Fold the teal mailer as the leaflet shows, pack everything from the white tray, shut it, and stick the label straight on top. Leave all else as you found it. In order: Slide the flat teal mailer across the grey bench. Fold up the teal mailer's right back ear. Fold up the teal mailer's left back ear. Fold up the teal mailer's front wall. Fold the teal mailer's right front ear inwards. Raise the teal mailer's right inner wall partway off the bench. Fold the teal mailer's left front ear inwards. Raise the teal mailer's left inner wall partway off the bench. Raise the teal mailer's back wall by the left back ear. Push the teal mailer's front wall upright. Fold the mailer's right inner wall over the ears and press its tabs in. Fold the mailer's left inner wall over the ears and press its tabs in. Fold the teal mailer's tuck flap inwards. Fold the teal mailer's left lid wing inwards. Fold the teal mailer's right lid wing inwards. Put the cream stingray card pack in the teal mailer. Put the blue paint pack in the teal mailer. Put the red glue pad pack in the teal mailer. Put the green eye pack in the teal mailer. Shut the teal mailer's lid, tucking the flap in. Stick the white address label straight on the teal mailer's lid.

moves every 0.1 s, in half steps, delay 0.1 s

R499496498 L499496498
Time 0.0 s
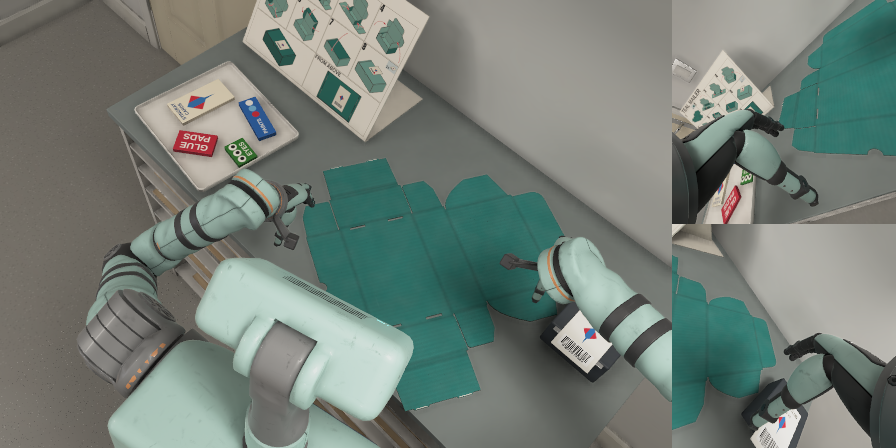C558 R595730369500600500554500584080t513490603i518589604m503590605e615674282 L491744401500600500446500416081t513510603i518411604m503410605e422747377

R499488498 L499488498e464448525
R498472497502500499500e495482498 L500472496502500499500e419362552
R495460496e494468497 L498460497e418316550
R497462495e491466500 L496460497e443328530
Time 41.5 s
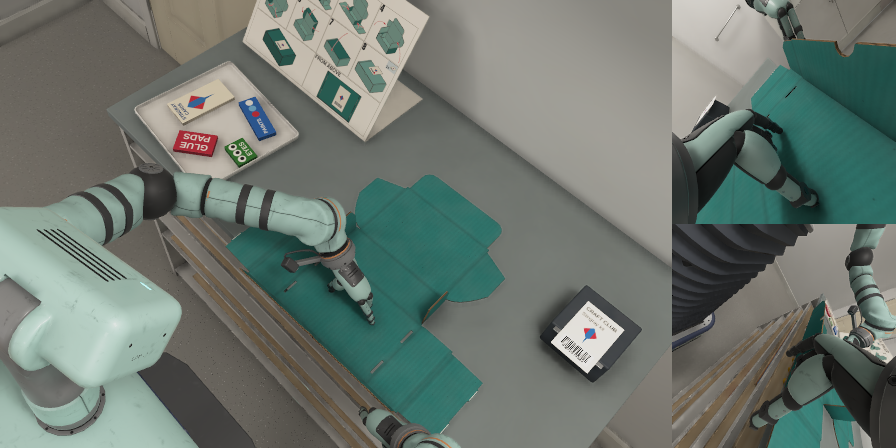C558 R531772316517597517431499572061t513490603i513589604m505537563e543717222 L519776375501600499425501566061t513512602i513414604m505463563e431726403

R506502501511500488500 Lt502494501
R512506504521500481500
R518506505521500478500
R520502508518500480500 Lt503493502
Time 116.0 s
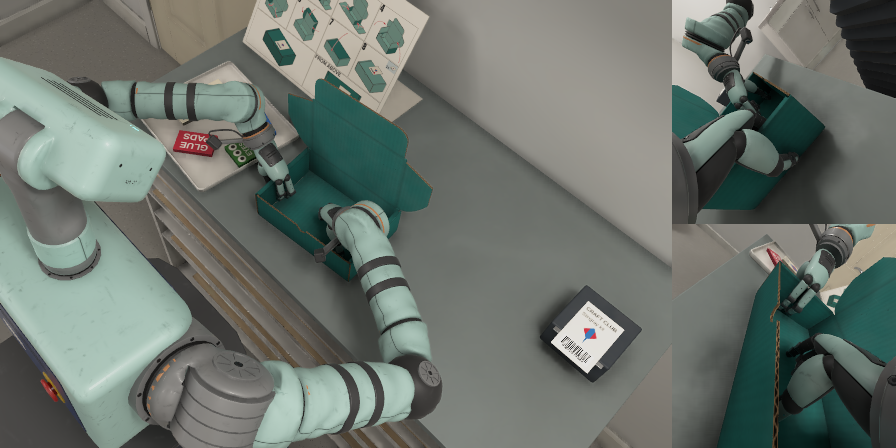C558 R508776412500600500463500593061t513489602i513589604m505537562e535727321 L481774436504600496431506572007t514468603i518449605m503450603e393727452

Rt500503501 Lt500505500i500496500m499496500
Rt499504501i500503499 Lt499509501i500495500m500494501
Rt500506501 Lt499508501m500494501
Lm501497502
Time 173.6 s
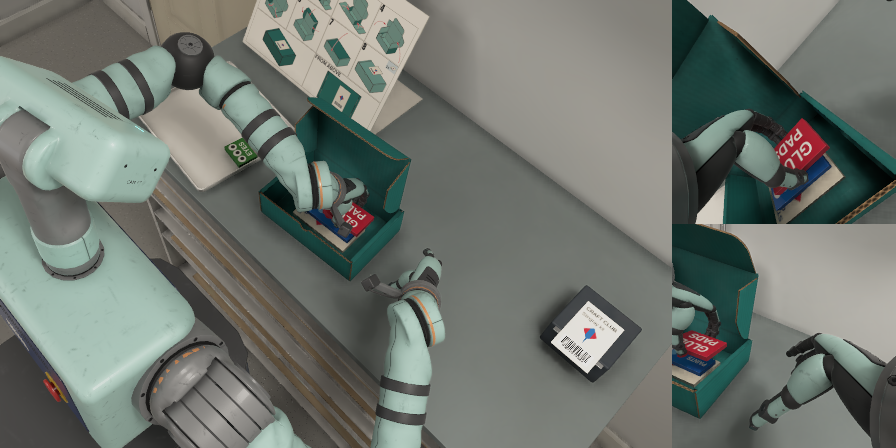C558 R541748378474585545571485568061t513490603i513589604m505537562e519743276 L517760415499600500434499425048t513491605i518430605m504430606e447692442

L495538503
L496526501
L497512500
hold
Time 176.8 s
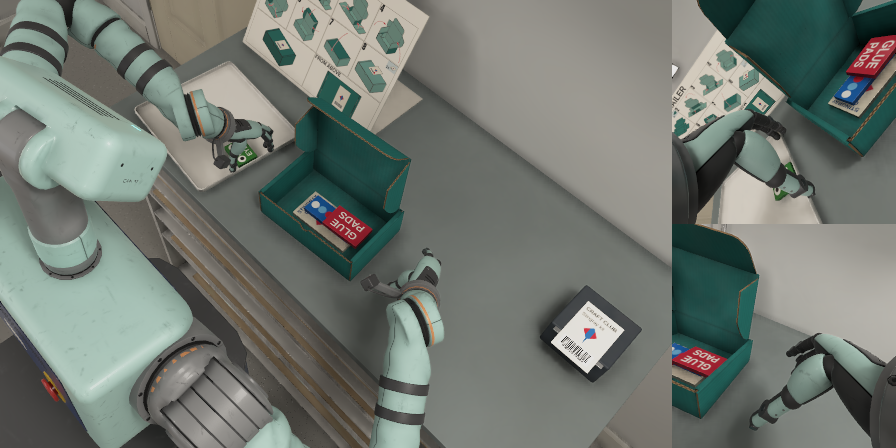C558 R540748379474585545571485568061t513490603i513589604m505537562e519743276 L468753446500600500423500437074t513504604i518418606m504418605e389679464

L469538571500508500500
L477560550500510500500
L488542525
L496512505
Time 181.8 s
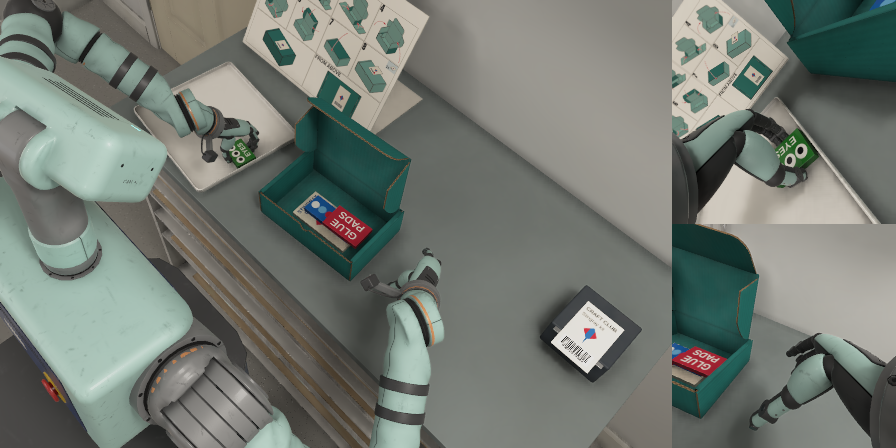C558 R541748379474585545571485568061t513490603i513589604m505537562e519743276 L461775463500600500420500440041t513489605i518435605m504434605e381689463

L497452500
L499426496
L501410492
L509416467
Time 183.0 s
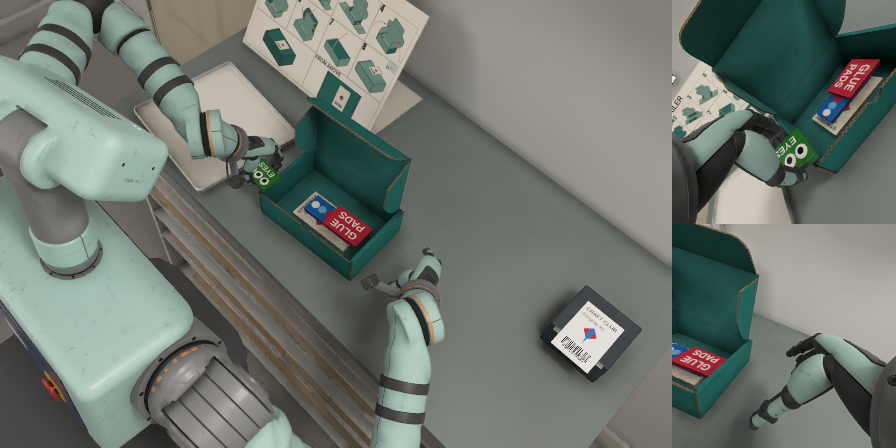C558 R541748379474585545571485568061t513490603i513589604m505537562e519743276 L478752430499600500425500434041t513489605i518435605m504434605e405681463

L585498468499486498500
L587504498499486498500
L579514523499488498500
L549536522500492497500
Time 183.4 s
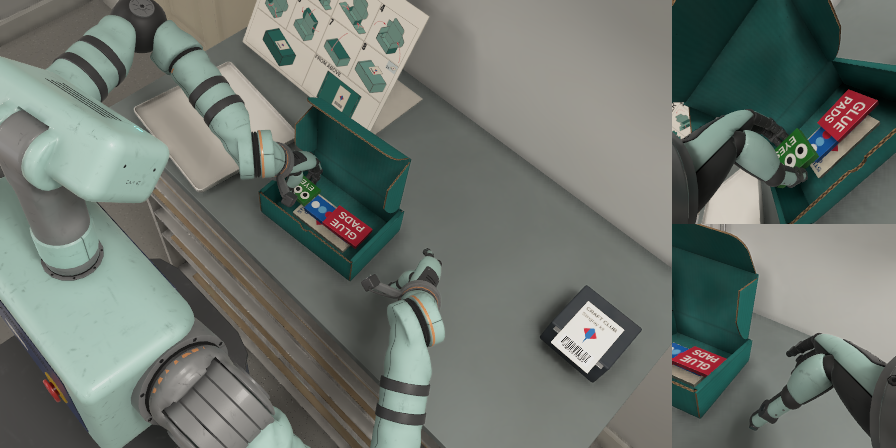C558 R541748378474585545571485568061t513490603i513589604m505537562e519743276 L497753426499600500432499426041t513489605i518435605m504434605e427684457

L518558512
L500560507
L495548503e503530493
L497536502500500500500
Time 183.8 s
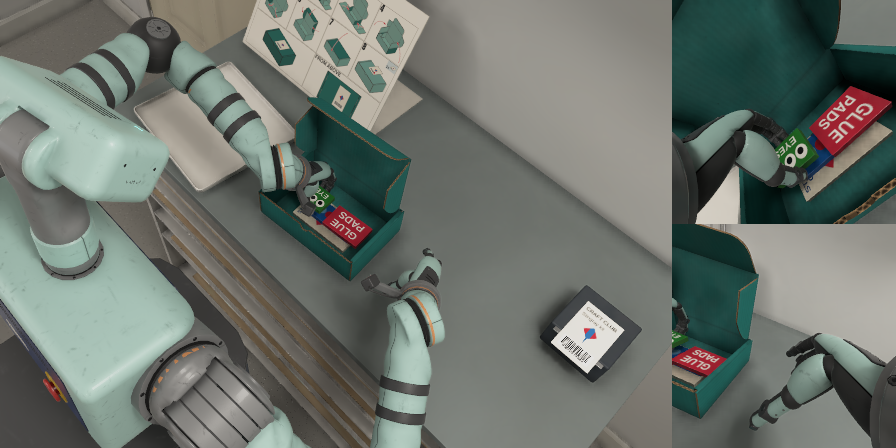C558 R541748379474585545571485568061t513490603i513589604m505537562e519743276 L502765428500600500434500425041t513489605i518435605m504434605e431693454

L497526500
L497512500
hold
hold
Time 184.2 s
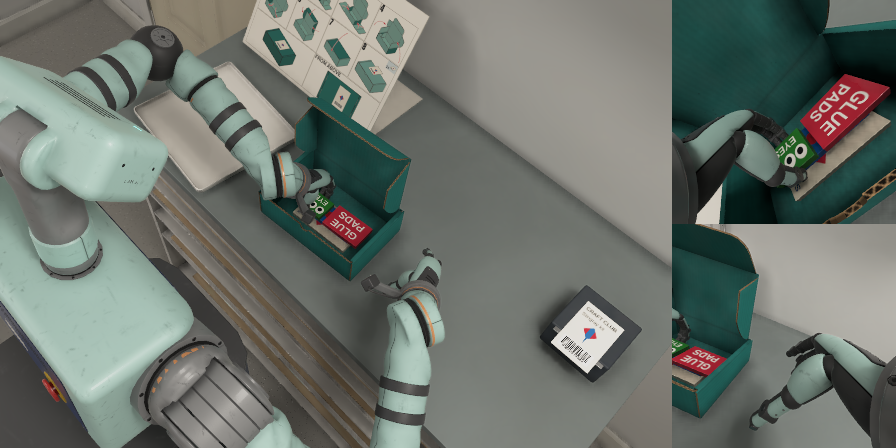C558 R541748378474585545571485568061t513490603i513589604m505537562e519743276 L502770428500600500434500425041t513489605i518435605m504434605e432696453

Lt500494500i500504500m500502500
Lt499500500i500501500m500501500
Lt500501500i500499500m500499500
Lt500501500i500498500m500498500
Lt500502500i500498500m500497500
Lt500502500i500497500m500497500
Lt500505500i500493500m500494500
Lt500504500
hold
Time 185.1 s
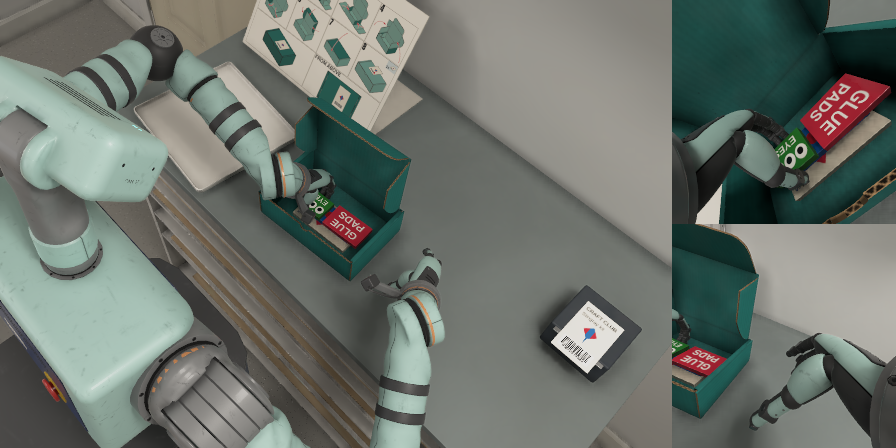C558 R541748379474585545571485568061t513490603i513589604m505537562e519743276 L502770428500600500434500425050t513493605i518430606m504430605e432696453

hold
L497480500
L497448495
L493430483
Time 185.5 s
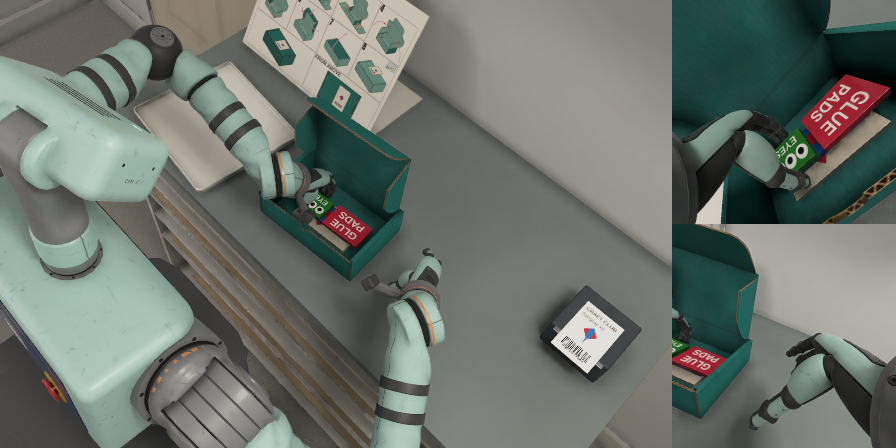C558 R541748379474585545571485568061t513490603i513589604m505537562e519743276 L502768428500600500434500425057t513495605i518426605m504427605e431695453

L486430466
L482434457
L481436452
L485452462
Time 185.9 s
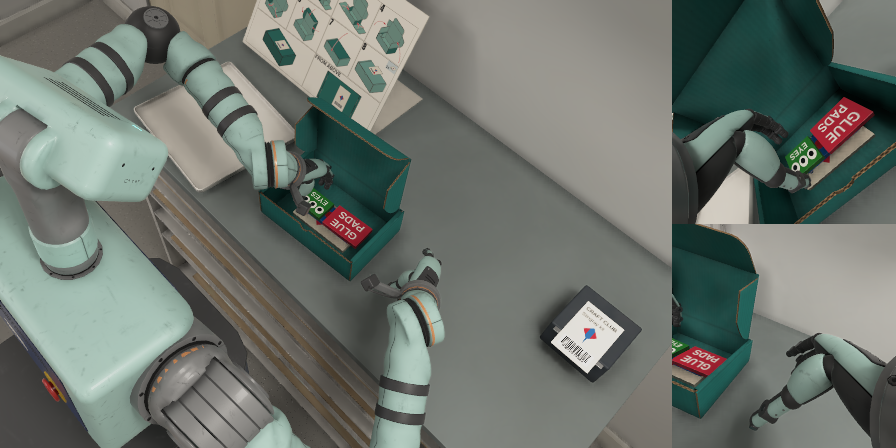C558 R541748378474585545571485568061t513490603i513589604m505537562e519743276 L499754422500600500434500425057t513496605i518426605m504427605e432686454

L493476483
hold
hold
L497498500
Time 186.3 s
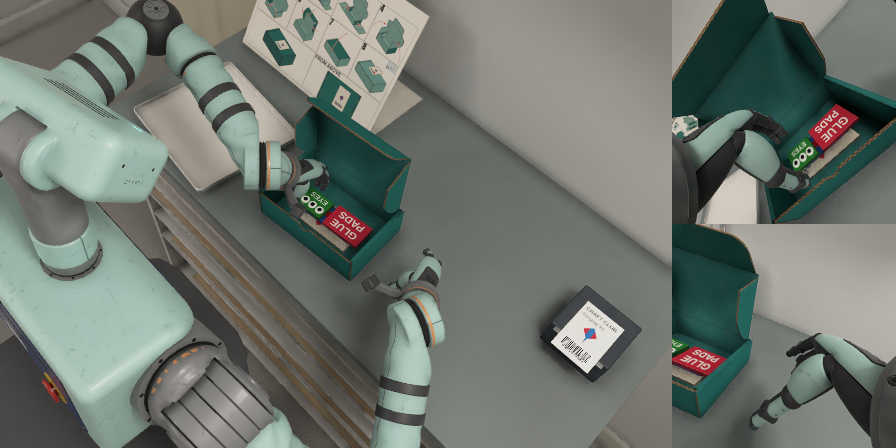C558 R541748378474585545571485568061t513490603i513589604m505537562e519743276 L498748417500600500434500425057t513496605i518426605m504427605e434681452

Le498510501
Le492536506
Le486558508
Le483566504
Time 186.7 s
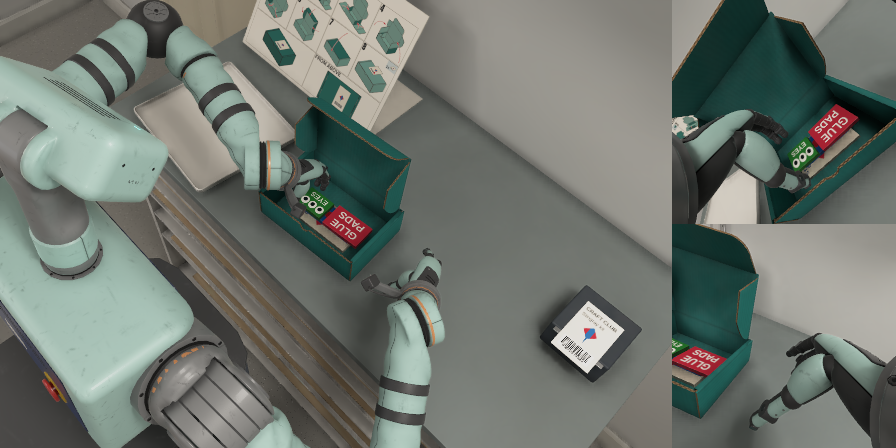C558 R541748378474585545571485568061t513490603i513589604m505537562e519743276 L498748417500600500434500425057t513496605i518426605m504427605e433685453

Le488548501
hold
hold
hold
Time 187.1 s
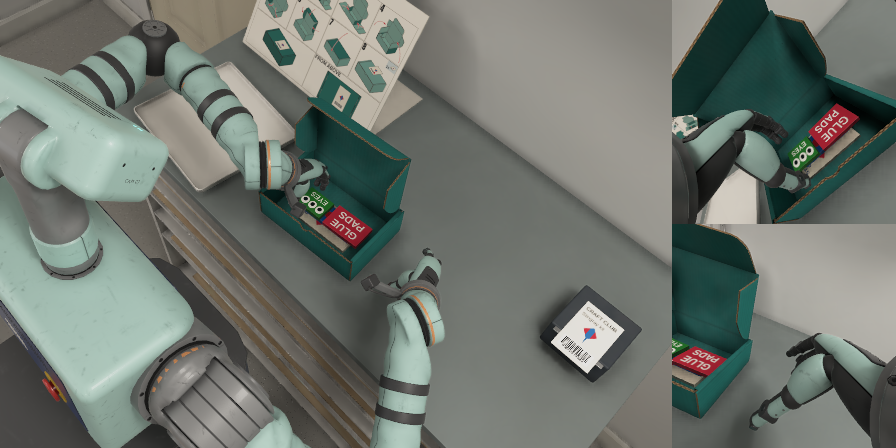C558 R541748379474585545571485568061t513490603i513589604m505537562e519743276 L498748417499600500434500425057t513496605i518426605m504427605e431694453

R488500521498498504500 L506454491498502501500t500498500i500503500m500504500
R477504543497494510500 L512410482495504503500t500497500i500504500m500505500
R474504550498494511500 L513396481495504506500i500504500m500505500
R474504550498494511500 L515396480493504507500t500497500i500504500
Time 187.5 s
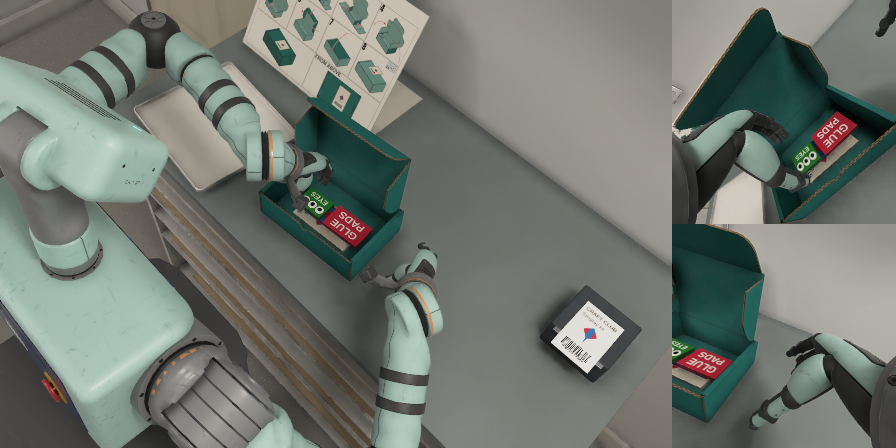C558 R538748383470585544570489570061t513490603i513589604m505537562e520743281 L499738415498600498433498426053t513494605i518429605m504429605e433687453

R474502550498494511500 L514396478492504506500t500497500
R473504548497494510500 L515396480493504505500t500497500e513440484
R473510546497494510500 L522400487493506507500i500503500m500502500e513446481
R477514543498494511500 L532408497491506509500t501485498i500511499m500506499e517458479
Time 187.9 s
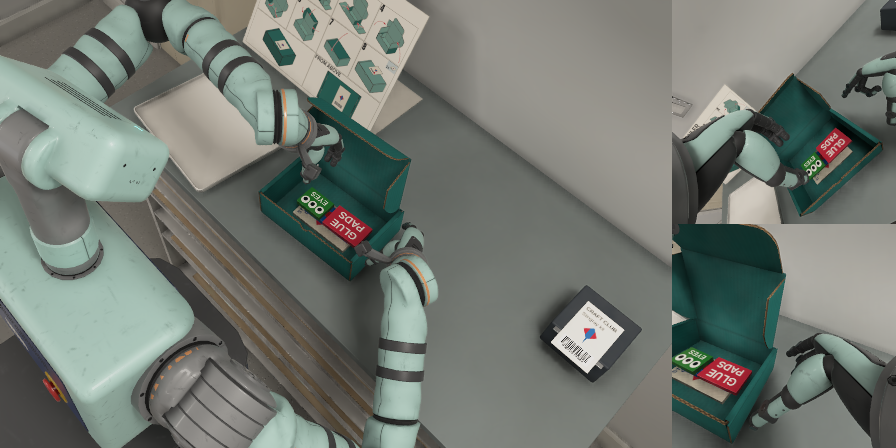C558 R533750394461583540568496574061t513490603i513589604m505537562e523744292 L503716410493600494431491428046t513491605i518432605m504432605e437671450

R483522529 L552438522486508512500t500499500i500501500m500501500e525494480
R492526513 L569470547481508518500i500496500m500498500e537520476
R496518505 L576500559481508521500e544532469
L575522565482508520500i500497500e552540459
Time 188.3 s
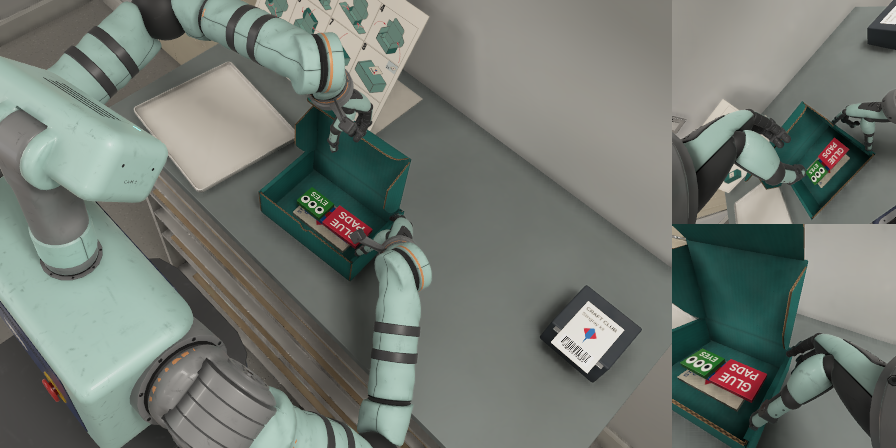C558 R529755401456581538566500575061t513490603i513589604m505537562e521746298 L514702414482597484429475434039t513486605i518435605m504434605e442667445

L564548563484504516500e554548455
L549562556489500512500
L524544534495500506500
hold
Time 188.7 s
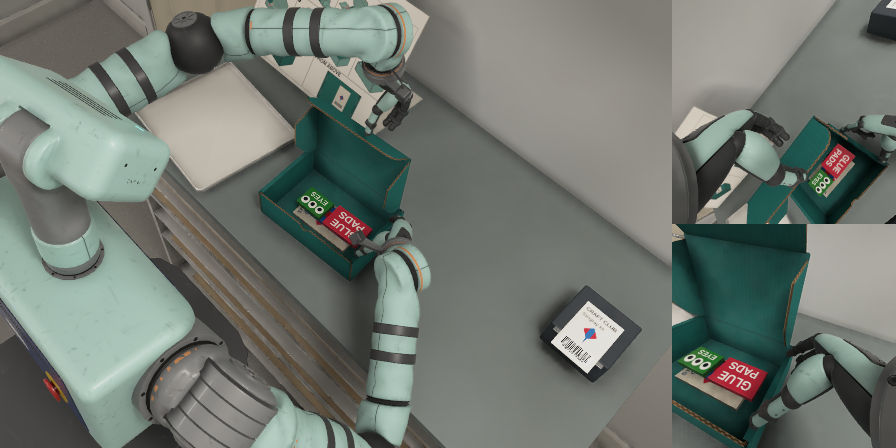C558 R529756401456581538566500575061t513490603i513589604m505537562e521747298 L529710427467590472432457441044t513489605i518433605m504432605e454676435

hold
L494498502
hold
hold
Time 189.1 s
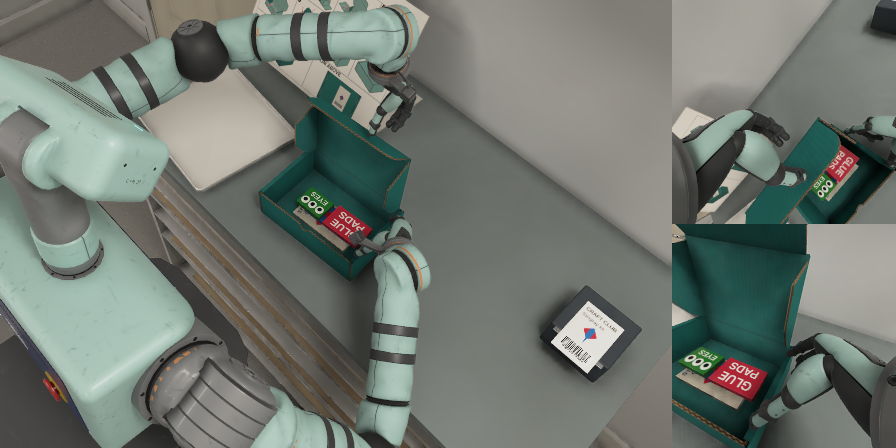C558 R529756401456581538566500575061t513490603i513589604m505537562e521747298 L529712429467590471432456441044t513489605i518433605m504432605e454677434

L496500501
L494500502
R496496501
hold
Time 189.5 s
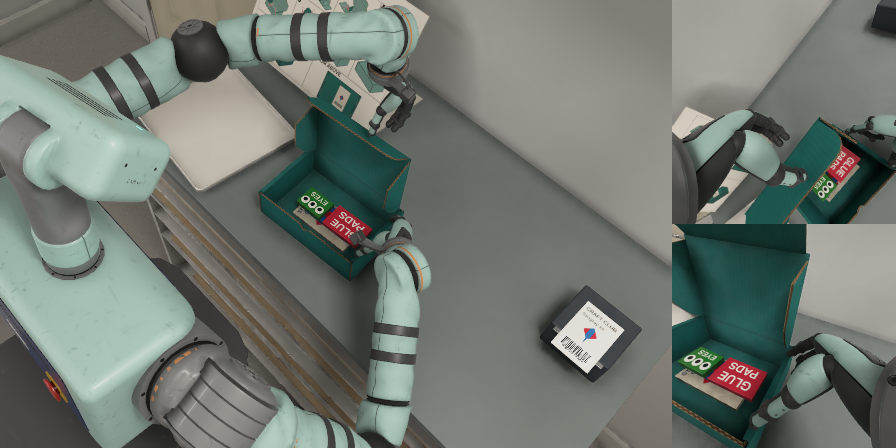C558 R529756401456581538566500575061t513490603i513589604m505537562e521746298 L529713429467590472432457441044t513489605i518433605m504432605e454677434

hold
hold
R497504500 L496508498
R496512501 L493518497
